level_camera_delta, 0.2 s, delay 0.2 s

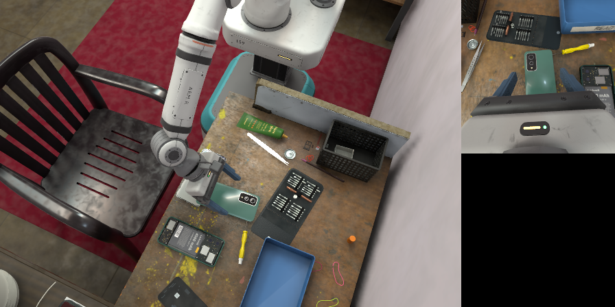R 1 935 325, 61 76 -22, -33 -1 -94, 90. Camera 984, 0 90 43, 100 -1 0

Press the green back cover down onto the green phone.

R501508500500500500500
